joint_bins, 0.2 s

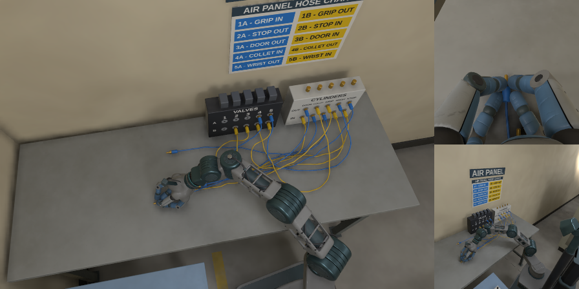R joints 29 -59 45 60 -47 34 121, 600 396 25, 5 73 -68, 67 -53 -52, 13, tips 0 -12 158, 16 0 158, 0 20 157, -21 0 157. Torso joints 381. Base. Camera 176 332 1226, 43 -16 -89, -33 -94 1

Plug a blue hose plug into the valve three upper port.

128 128 128 128 128 128 128 18 128 123 128 129 128 128 128 123 128 135 128 128 128 128 128 128
